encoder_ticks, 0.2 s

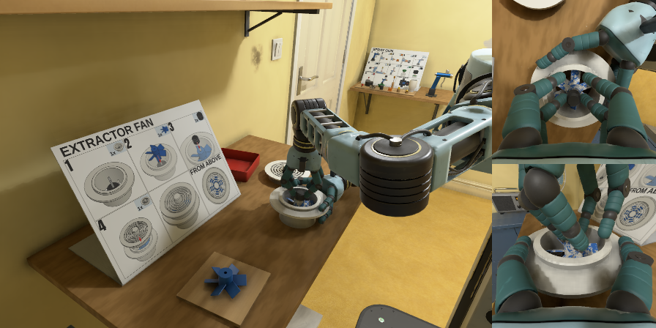R joints 8 0 -52 87 -112 18 -153, 404 223 43, 38 92 -11, 92 -39 1, 112, tips 20 -68 130, 19 70 129, -19 70 130, -19 -70 129. L joints 65 68 -73 121 -96 79 -112, 414 222 81, 5 -19 -98, -96 -29 1, 23, tips 18 19 131, 19 -19 131, -19 -17 130, -19 16 130. Torso joints 724. Base. Camera 162 936 520, 46 -77 -45, -85 -52 2
2141,2052,1461,3043,776,2251,312,112,20,-68,130,19,70,129,-19,70,130,-19,-70,129,2790,2825,1218,3420,952,2948,769,23,18,19,131,19,-19,131,-19,-17,130,-19,16,130,724,0,0,2048

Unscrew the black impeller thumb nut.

2144,2053,1458,3034,788,2246,302,112,18,-68,130,19,71,129,-19,70,130,-19,-70,129,2795,2834,1206,3454,868,2937,1209,23,18,19,131,19,-19,131,-19,1,123,-19,-1,123,725,0,0,2048
